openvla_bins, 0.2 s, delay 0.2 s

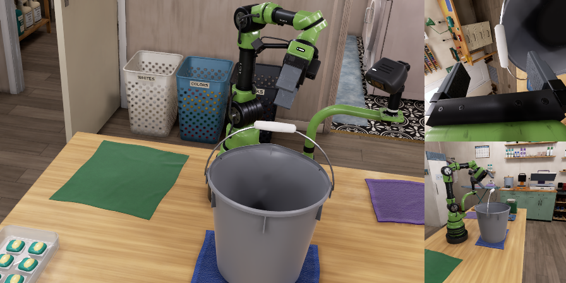R 157 -103 1218, -39 89 -23, 7 28 96, 94. Camera 959, 5 -87 -49

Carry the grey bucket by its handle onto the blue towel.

128 128 128 128 128 128 255
